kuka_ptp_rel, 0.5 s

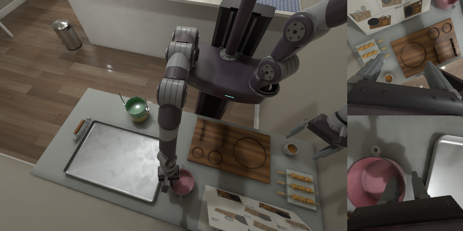R joints -14 73 6 76 41 7 126, 570 -38 37, 29 16 -94, 47 -88 0, 32. L joints 54 -1 20 127 33 36 74, 277 368 322, 28 -15 -95, -41 -91 2, 94. Torso joints 866. Base. Camera 636 23 890, -43 -21 -88, -42 91 -1

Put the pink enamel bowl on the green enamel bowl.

R: PTP_REL {A1 0.00, A2 0.77, A3 -1.04, A4 0.18, A5 -1.40, A6 0.18, A7 1.40}
R: GRIP(0.0)
L: PTP_REL {A1 -0.08, A2 0.01, A3 -0.01, A4 -0.01, A5 -0.02, A6 -0.02, A7 0.09}
